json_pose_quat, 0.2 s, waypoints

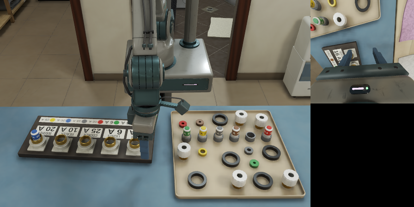R 593 -30 116, 1 -1 -100, 99 -17 1, 64. Base. Camera 1145 -11 710, -77 0 -64, 1 100 -1
{"arm": {"position": [0.593, -0.030, 0.116], "rotation": [0.006, 0.765, 0.644, -0.001], "gripper": 0.064}, "base": [0.000, 0.000, 0.000]}

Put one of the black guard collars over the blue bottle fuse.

{"arm": {"position": [0.611, 0.025, 0.116], "rotation": [0.006, 0.745, 0.667, 0.000]}}
